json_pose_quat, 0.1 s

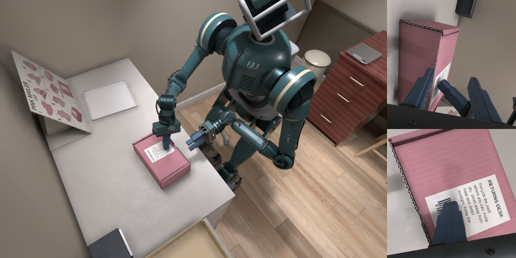R 472 -8 88, 29 33 -90, 95 -15 25, 0. L 391 59 112, 97 -3 -24, 24 -1 97, 50. Base. Camera 737 460 977, -39 -44 -81, -79 61 5
{"right": {"position": [0.472, -0.008, 0.088], "rotation": [0.027, -0.725, -0.650, -0.225], "gripper": 0.000}, "left": {"position": [0.391, 0.059, 0.112], "rotation": [0.442, 0.568, 0.546, 0.430], "gripper": 0.050}, "base": [0.000, 0.000, 0.000]}

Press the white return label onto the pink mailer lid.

{"right": {"position": [0.472, -0.007, 0.084], "rotation": [0.028, -0.725, -0.651, -0.222]}}
